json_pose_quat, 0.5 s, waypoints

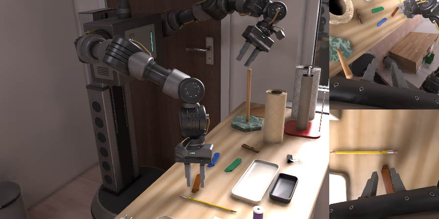R 650 -434 807, 10 -14 -99, -95 -31 -5, 31. L 628 -8 1085, -34 -54 -77, -51 -58 64, 34. Camera 1062 -1144 1409, -54 75 -39, 83 56 -7
{"right": {"position": [0.650, -0.434, 0.807], "rotation": [0.026, 0.807, -0.585, 0.081], "gripper": 0.031}, "left": {"position": [0.628, -0.008, 1.085], "rotation": [0.333, 0.886, -0.315, -0.074], "gripper": 0.034}}

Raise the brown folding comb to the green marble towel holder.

{"right": {"position": [0.650, -0.434, 0.793], "rotation": [0.024, 0.809, -0.582, 0.083]}, "left": {"position": [0.628, -0.008, 1.084]}}
